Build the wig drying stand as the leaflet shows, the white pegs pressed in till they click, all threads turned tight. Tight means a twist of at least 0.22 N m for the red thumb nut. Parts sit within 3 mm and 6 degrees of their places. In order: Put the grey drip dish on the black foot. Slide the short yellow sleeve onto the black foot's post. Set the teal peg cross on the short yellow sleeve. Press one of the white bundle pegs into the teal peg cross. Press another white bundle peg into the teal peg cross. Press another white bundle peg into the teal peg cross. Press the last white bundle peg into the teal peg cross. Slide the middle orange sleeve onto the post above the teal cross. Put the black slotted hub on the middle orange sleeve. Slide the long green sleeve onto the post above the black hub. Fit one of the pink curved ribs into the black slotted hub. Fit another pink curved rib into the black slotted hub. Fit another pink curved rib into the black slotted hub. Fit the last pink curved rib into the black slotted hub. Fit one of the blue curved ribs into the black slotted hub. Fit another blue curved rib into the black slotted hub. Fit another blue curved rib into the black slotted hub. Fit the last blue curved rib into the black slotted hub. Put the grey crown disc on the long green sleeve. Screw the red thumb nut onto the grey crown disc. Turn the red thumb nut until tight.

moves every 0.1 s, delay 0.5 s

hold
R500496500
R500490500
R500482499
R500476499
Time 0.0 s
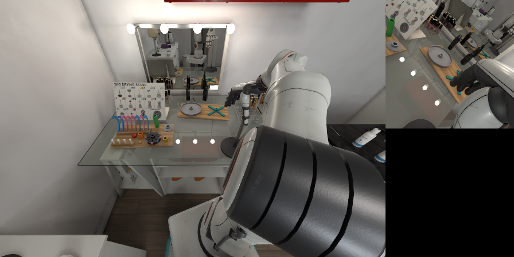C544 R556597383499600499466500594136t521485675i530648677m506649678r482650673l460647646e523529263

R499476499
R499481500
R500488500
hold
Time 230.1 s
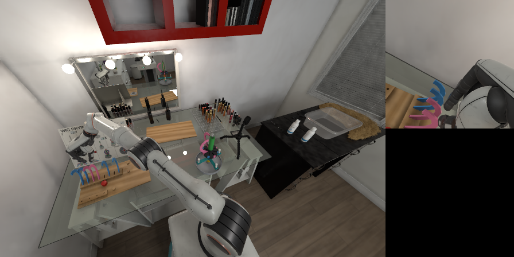C544 R339670357495599489404492472002t521550677i522583679m509562606r486557594l470556585e457597319

R503500496
R504502494
R505504491
R506508490
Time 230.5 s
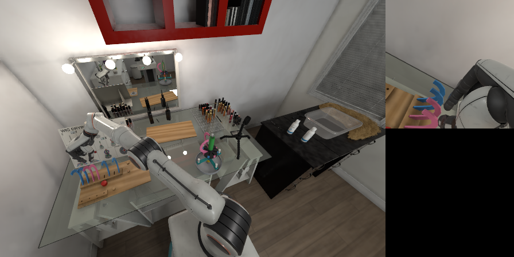C544 R339670357495599489404492472002t521550677i522583679m509562606r486557594l470556585e457597319

R505510491
R504511493
R503511495
R502508497
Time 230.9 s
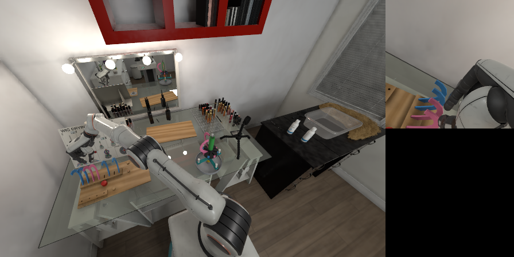C544 R340671355495599489404492472002t521550677i522583679m509562606r486557594l470556585e458592318

R501505498
R501503499
hold
hold
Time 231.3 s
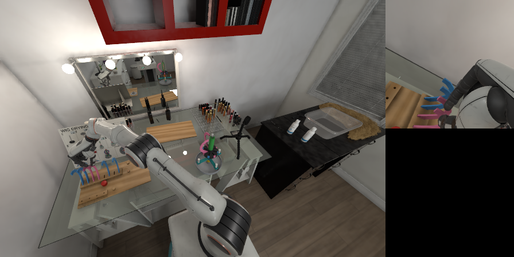C544 R341677352495599489404492472002t521550677i522583679m509562606r486557594l470556585e458589317

Rt500504500i500496500
Rt500506500i501494500
Rt500506500i501493500
Rt500506500i501493500
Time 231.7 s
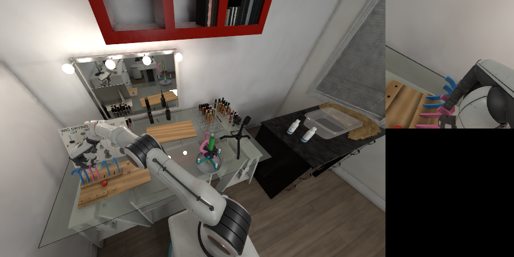C544 R341679352495599489404492472002t521550677i522583679m509562606r486557594l470556585e458590317

Rt500505498i501494498
Rt502516494i503483493m500500496r500501497l501500497
Rt503527488i505473487m500499495r500500496
Rt503531487i505470486r500500496l501501496
Rm500500495r500500496l501501496
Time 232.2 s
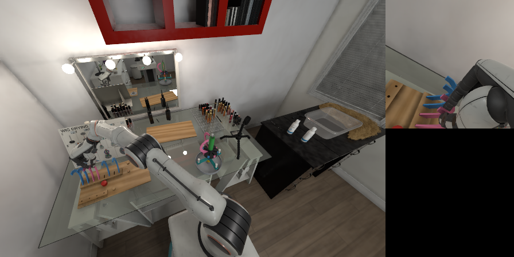C544 R341679352495599489404492472000t522555677i523578679m509562606r486557594l470556585e458590317

Rm500500495r500500496
R501497499r500501496l501501497
R501495500m500500496r500501496l500501497
R501491500m500500496r499501496l500501497
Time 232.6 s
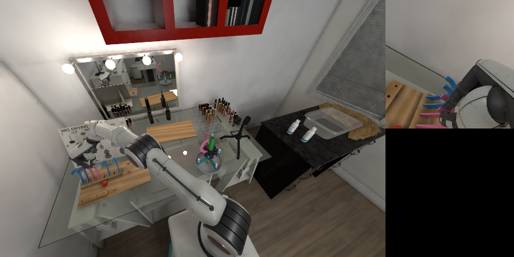C544 R341679352495599489404492472000t522556676i523576678m509562602r486557590l470556582e458590317

R501488500m500500496r499501496l500501497
R501483500m500501496r499501496l500501497
R502478500
R502475499t504530487m500502498r500502498l500501498
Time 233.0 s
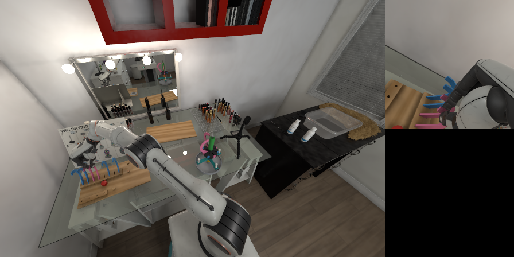C544 R341678352495599489404492472000t522557676i525576678m509561596r486558586l470557578e458590317

R502477499
R501483499
R501488499t504529488i504470486m500501499r499502499
R502494499
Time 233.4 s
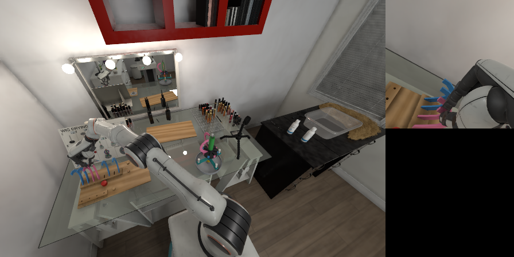C544 R341673352494599489404492472000t522557676i525576678m509562591r486559581l469559574e459587317

hold
hold
hold
R505498493500501500500
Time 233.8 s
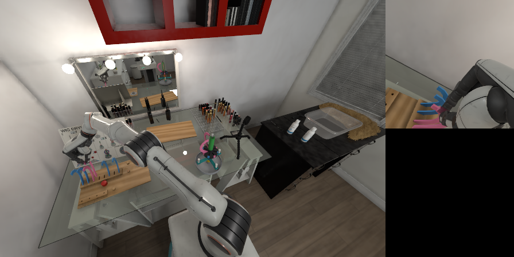C544 R341664352495599489404492472000t522557676i525576678m509564590r486560580l469560572e460585316

R510497485500502500500
R516496474
R521496466500502500500
R525496462501503500500
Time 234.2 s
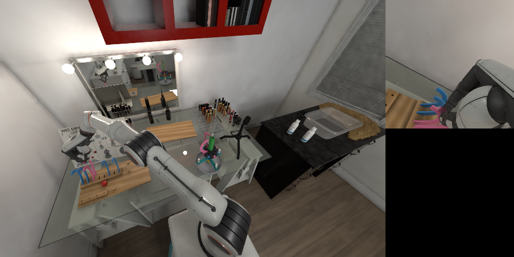C544 R341664352495599489404492472000t522557676i523576678m509564589r485561579l469560572e460585316

R530495461501504500500
R535495462500505499500
R544494470500507499500
R553492481500508499500
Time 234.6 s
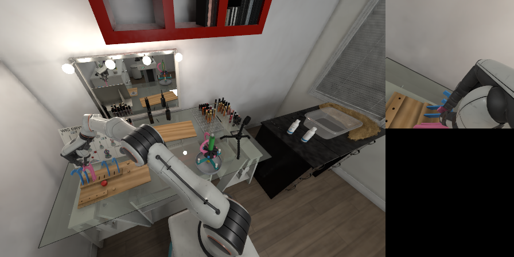C544 R347663342494599489404492475000t522557676i523576678m509564589r485561579l469560572e465569310

R561490495499510499500
R565490505499511499500
R567490510500512499500
R567490511500512498500
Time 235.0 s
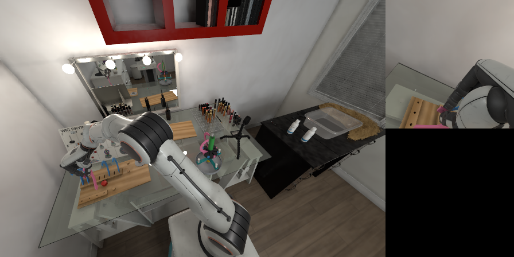C544 R362661327493599491402491484000t522557676i523576678m509564589r485561579l469560572e478550298

R568489511500512498500
R568490511500512498500
R568490511500512498500
R568490512500512497500
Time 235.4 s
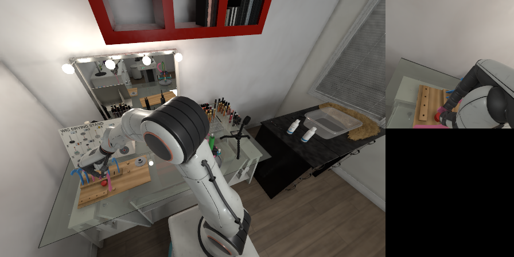C544 R389656328490599493401490501000t522557676i523576678m509564589r485561579l469560572e499536289

R567489513500512497500
R567489514498511496500
R566489515496510493500
R565489517494509491500
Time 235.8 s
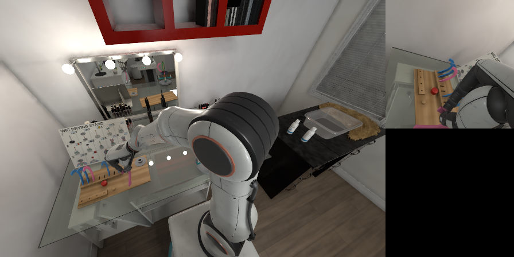C544 R419651333488599496403490521000t522557676i523576678m509564589r485561579l469560572e520529277

R567488518493509492500
R569488518494510493500
R569488517495511494500
R570487515496511496500
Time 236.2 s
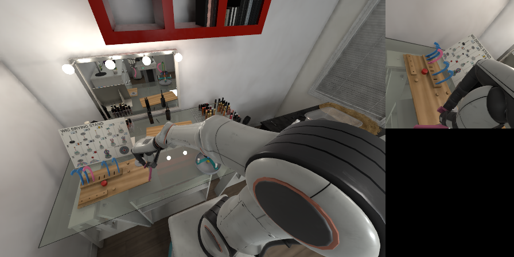C544 R447646339490599495408493538000t522557676i523576678m509564589r485561579l469560572e533529261

R571487514498511497500
R569489512500512497500
R566491510501512499500
R563493508502512501500
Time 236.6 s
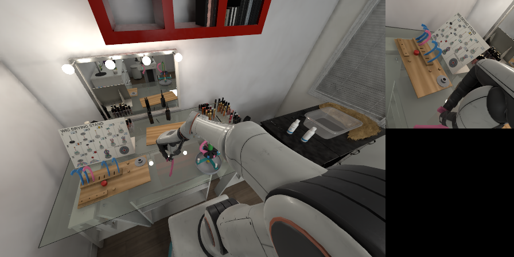C544 R476641346495599489414501552000t522557676i523576678m509564589r485561579l469560572e532531250

R563493508504513500500
R564493508505514499500
R559492514506514497500
R550491522506514495500
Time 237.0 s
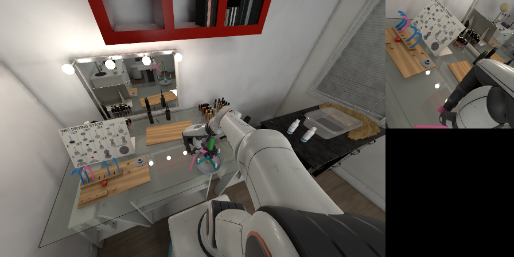C544 R505636351491599491425500567000t522557676i523576678m509564589r485561579l469560572e523532245

R539491536504512494500
R529492550502509496500
R519495557500506498500
R512498554500505499500
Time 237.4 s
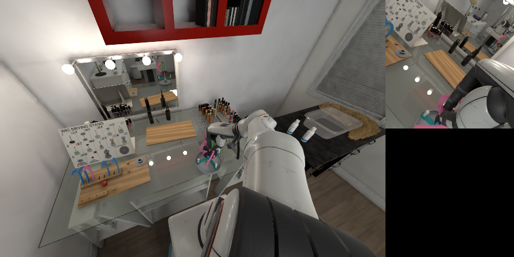C544 R531633356488599502441491580000t522557676i523576678m509564589r485561579l469560572e515532249

R503502541
R495506525502502499500
R490509509
R488511499502501499500
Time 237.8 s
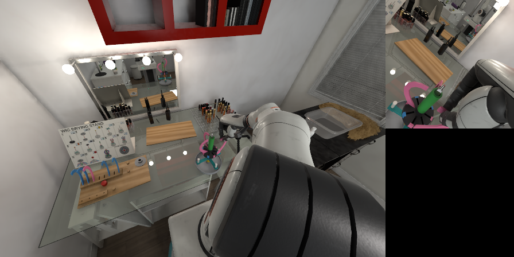C544 R544630375493600506453492588000t522557676i523576678m509564589r485561579l469560572e522529261

R489509496
R493506496
R496502498
R499501499
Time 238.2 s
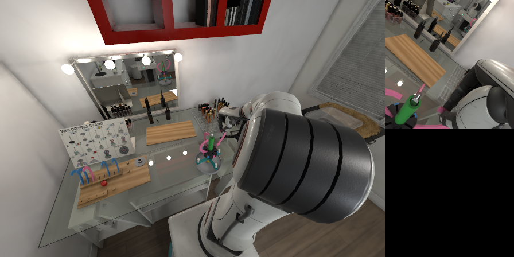C544 R543633387494600506456492589000t522557676i523576678m509564589r485561579l469560572e527529270

hold
hold
R500499500
hold
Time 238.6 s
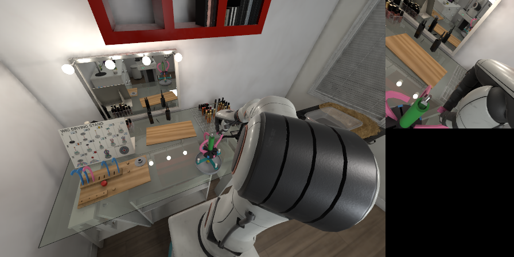C544 R540636386495600507456492589000t522557676i523576678m509564589r485561579l469560572e526529268

hold
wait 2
R499500500
hold
R499500500
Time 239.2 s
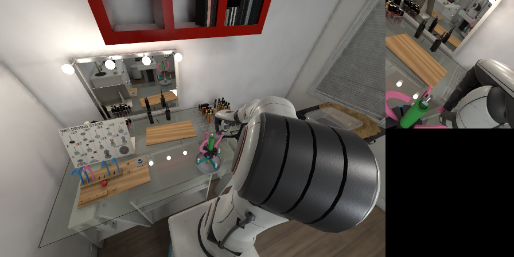C544 R540636386495600507456492589000t522557676i523576678m509564589r485561579l469560572e526529268

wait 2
R500501497500504500500
R499503496501507501500
R498502496501506501500
R499502497500505500500
hold
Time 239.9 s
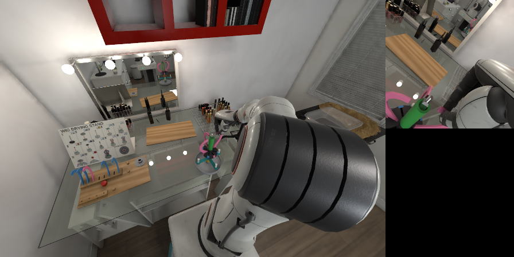C544 R540636386495600507456492589000t522557676i523576678m509564589r485561579l469560572e527529268

R499502499
R500502500
R500502500
R500503501
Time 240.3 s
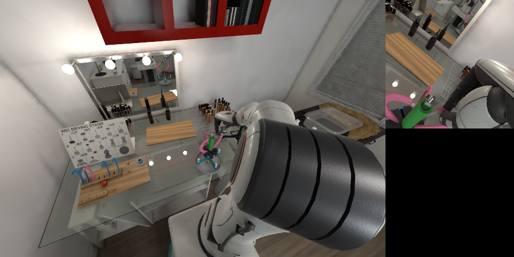C544 R539637385495600508464491593000t522557676i523576678m509564589r485561579l469560572e525529265

R500504501
R500505500
R500505499
R500503499
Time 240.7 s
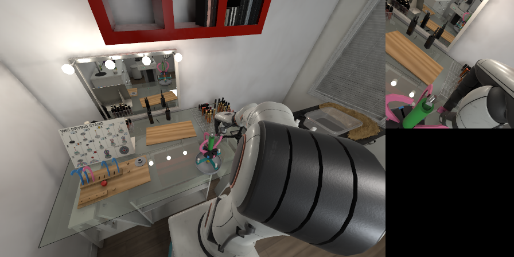C544 R539638384495600508465491593000t522557676i523576678m509564589r485561579l469560572e525529265

R500501500
hold
hold
R500502500
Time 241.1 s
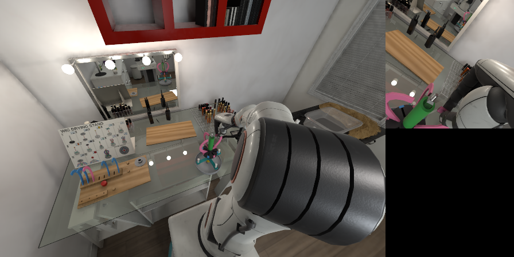C544 R539641385495600508465491593000t522557676i523576678m509564589r485561579l469560572e526529266

R500505500500499500500
R500507500
R500506500
R500503499
hold
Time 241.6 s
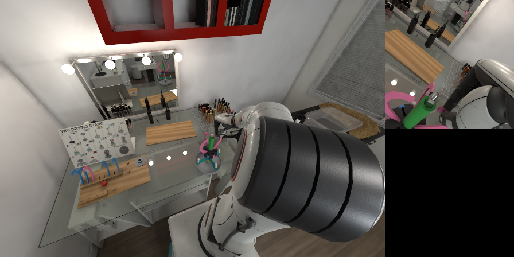C544 R539641385495600508465491593000t522557676i523576678m509564589r485561579l469560572e526529267

hold
hold
Rt503515495i503485494
R499503499500499500500t500499500i500499500
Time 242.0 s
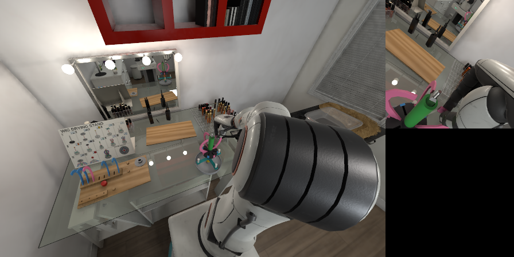C544 R539643385495600508464491593000t522557676i523576678m509564589r485561579l469560572e527529268

Ri500501500
R500503499500500500500t500498500i500501500
R500501500t500499500i500502500
Rt500498500
Rt500496500i499505500m500497504r500498505l501497503
Rt500496500m500499505l500498504
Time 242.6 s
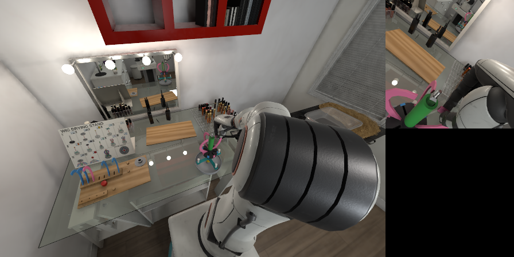C544 R539644385495600508463491593000t521555676i523578679m509564589r485561579l469560572e527529269

Rm500498510r500497510l501497508
Rr500499506l501499505
R501498500m500500504r500500505
R502495501m499500503r500500503l501500502
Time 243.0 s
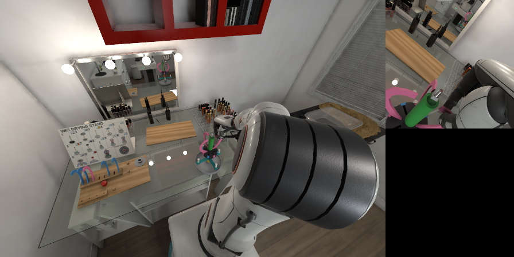C544 R539644385495600508464491593000t521552676i523580678m509564590r485561580l469559573e527529269

R503490501m499500503r500500503l500500502
R504484502r500500503l500500502
R500479505500499500500m500500503r500499502l500500502
R492475509500498500500m500500503r500499502l501500502
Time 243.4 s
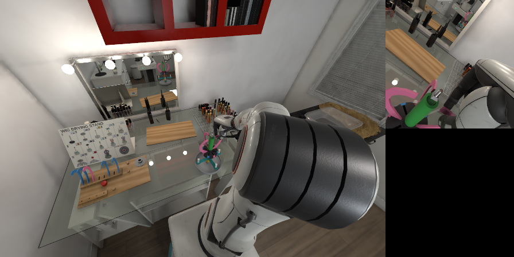C544 R539644385495600508464491593002t521550676i522584678m509562599r486558589l469556580e527529269

R479476514500496500500m500500503
R464479521500493500500l501499501
R453483526500491500500
R447486529500490500500
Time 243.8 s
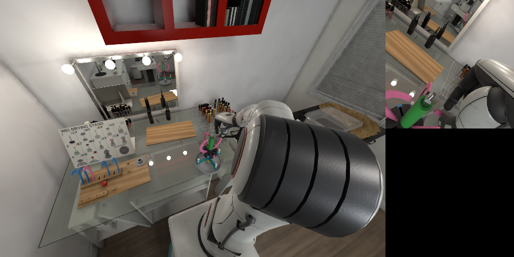C544 R540637386495600508463490592002t521550676i522584678m509562602r486558593l469556583e526529267

R444487529501490501500
R444489529501490501500
R443492524501489501500
R442497514501489501500
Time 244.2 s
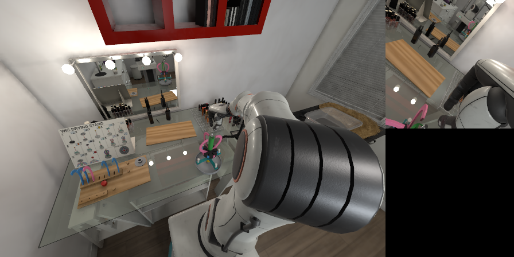C544 R526628395495600507454491588002t521550676i522584678m509562605r486557594l470555584e527529270

R442503502502489502500
R441509491502488502500
R441514484501488502500
R441516480501488501500
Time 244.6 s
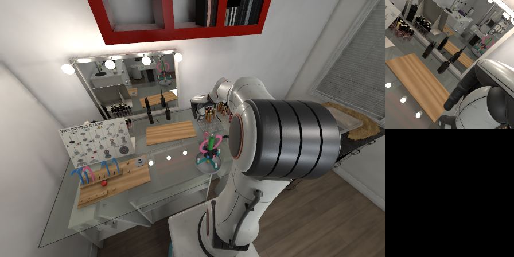C544 R501624407495600506441492580002t521550676i522584678m509562605r486557594l470555584e527530281

R440518478501487501500
R441517478501487501500
R442517478500488502500
R441517478500488502500
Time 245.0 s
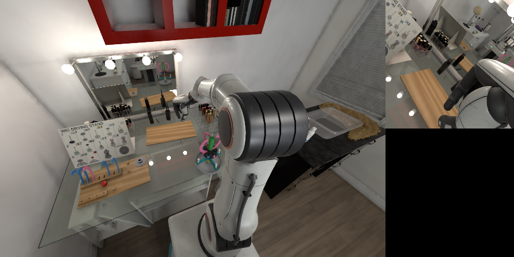C544 R475627405494600505427492568002t521550676i522584678m509562605r486557594l470555584e524530287

R441518478500487502500
R441517478500487502500
R442517478501488502500
R441517478501488502500
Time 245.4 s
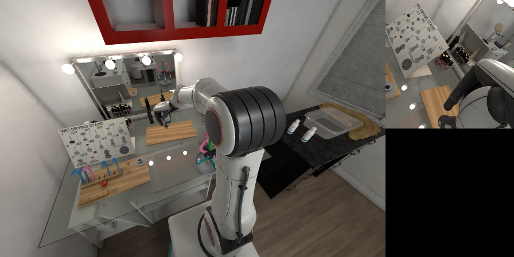C544 R449635396493600505416492553002t521550676i522584678m509562605r486557594l470555584e519532291

R442517478500488501500
R442517479500488501500
R441517479500487502500
R441517478500487502500
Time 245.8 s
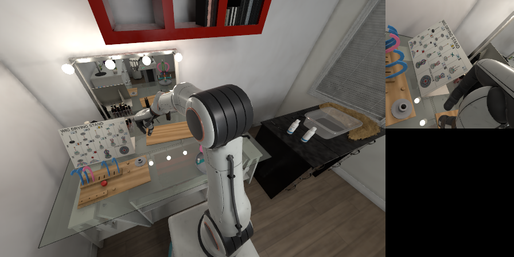C544 R422643386492600503407492536002t521550676i522584678m509562605r486557594l470555584e510535298

R442516478501488502500
R442516478501488503500
R441516479500488502500
R442517480500488502500
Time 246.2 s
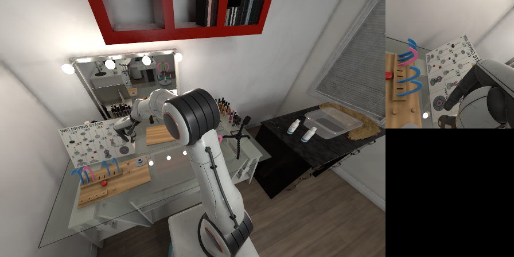C544 R396651377493600502402492518002t521550676i522584678m509562605r486557594l470555584e496542305

R443517479500488502500
R443516479500488502500
R448514481500489503500
R456512484501491503500
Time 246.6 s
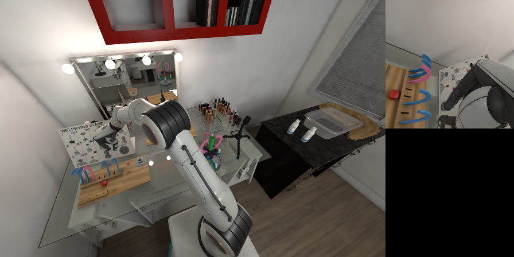C544 R370659367492600501400492499002t521550676i522584678m509562605r486557594l470555584e480555311

R465510488501493502500
R473507491500494502500
R483505494500496502500
R492502497
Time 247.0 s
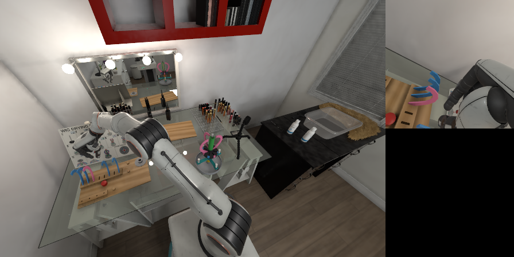C544 R345666358492600499402492480002t521550676i522584678m509562605r486557594l470555584e464575314

hold
hold
hold
hold
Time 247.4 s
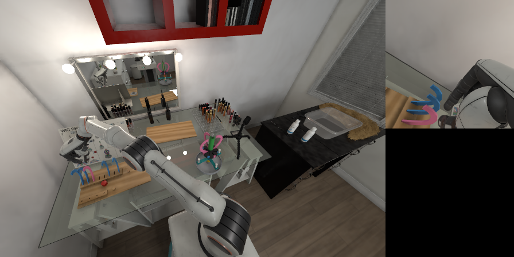C544 R333670354492600499405492471002t521550676i522584678m509562605r486557594l470555584e456592315

hold
R503498499
hold
hold
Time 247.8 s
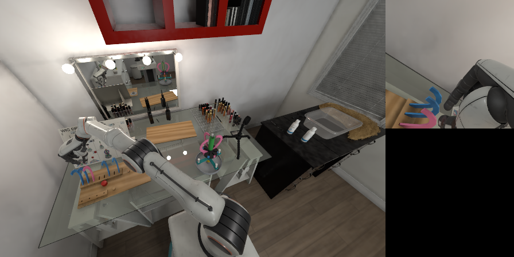C544 R332670354491600499405491471002t521550676i522584678m509562605r486557594l470555584e456593315

hold
R502500497
R504502494
R504505491
R505507490
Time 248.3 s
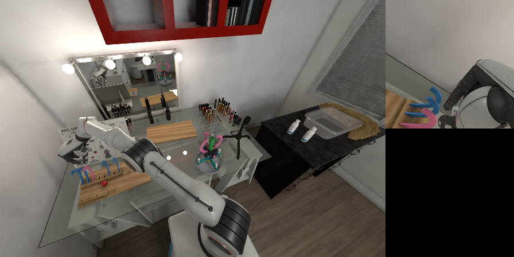C544 R332670354491600499405491471002t521550676i522584678m509562605r486557594l470555584e456592315

R505510491
R504511494
R503510496499500500500
R502508498
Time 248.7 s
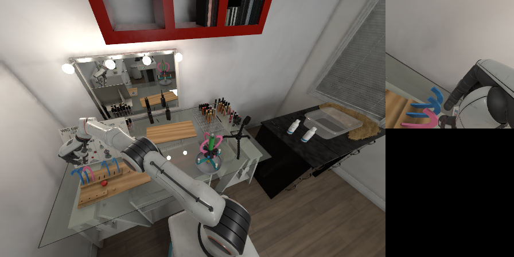C544 R333671352491600499405491471002t521550676i522584678m509562605r486557594l470555584e456589314

R502505499
R501503499
hold
hold
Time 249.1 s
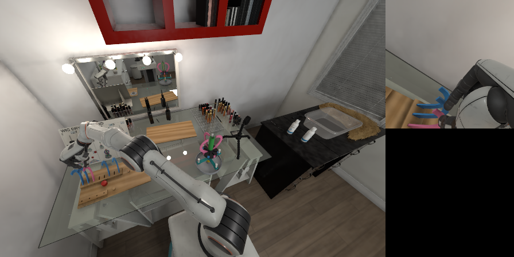C544 R334676349491600499405491471002t521550676i522584678m509562605r486557594l470555584e456587313

hold
Rt500504500i500494500
hold
Rt500504500i501493499
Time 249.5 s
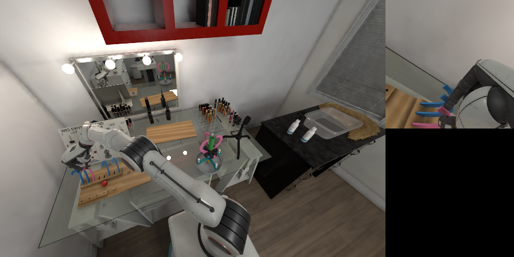C544 R334679349491600498405491472002t521550676i522584678m509562605r486557594l470555584e456588313

Rt500504500i501494499
Rt500501500i500497500
Rt501510496i502489496m500500498r500500498l500501499
R502499499t502521492i504478491m500499495r500500496l501501496
Rt504530487i506471486r500500496
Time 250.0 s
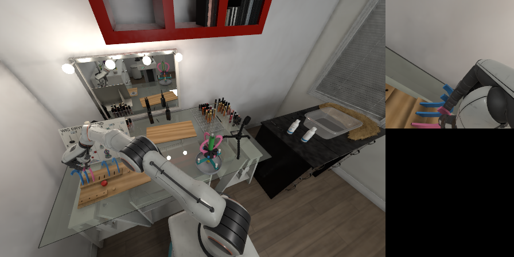C544 R334679349491600498405490472000t521553676i523579679m509562605r486557594l470555584e456588313

Rm500500495r500500496l501501496
Rm500500495r500500496l501501497
Rr500501496l501501497
Rm500500496r500501496l500501497
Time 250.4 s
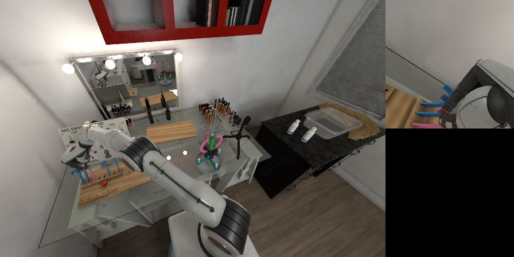C544 R334679349491600498405490472000t521554676i523575678m509562604r486557593l469556584e456588313

Rm500500496r500501496l500501497
R501497500
R501495500m500500496r500501496l500501497
R502490500
